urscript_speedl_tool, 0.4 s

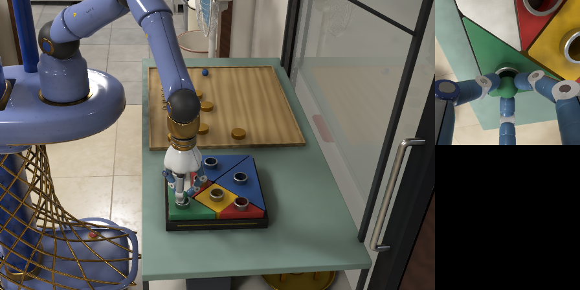R -44 870 1016, 0 100 -1, 81 0 -59, 19, tips 0 -18 145, 15 9 145, -15 9 145. Base. Camera 1796, 3 58 82, 100 -5 0

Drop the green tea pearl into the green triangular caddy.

speedl(in_tool([0.000, 0.000, 0.007, 0.00, 0.00, 0.00]), a=5)
rq_move(210)
set_thumb([0.000, -0.026, 0.004])
set_index([0.023, 0.014, 0.007])
set_middle([-0.023, 0.016, 0.007])
set_base([0.000, 0.000, 0.000])
